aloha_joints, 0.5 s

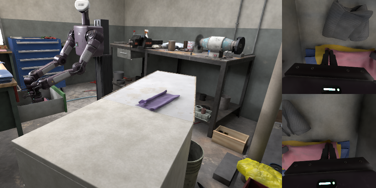R joints 33 -3 -17 38 -29 -67 42, 560 -77 503, 0 8 -100, 0 -100 -8, 3. L joints 29 -5 -11 43 -17 -71 29, 558 93 503, 0 -8 -100, 1 -100 8, 4. Torso joints 591. Base. Camera 819 1631 1160, -63 -69 -34, -75 66 4
[0.508, -0.083, -0.191, 0.752, -0.297, -1.233, 0.501, 0.04, 0.583, -0.056, -0.294, 0.657, -0.501, -1.161, 0.741, 0.03, 0.591, 0.000, 0.000, 0.000]

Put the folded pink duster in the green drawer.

[0.506, -0.079, -0.186, 0.755, -0.301, -1.235, 0.498, 0.40, 0.582, -0.051, -0.290, 0.655, -0.505, -1.159, 0.737, 0.39, 0.590, 0.000, 0.000, 0.000]
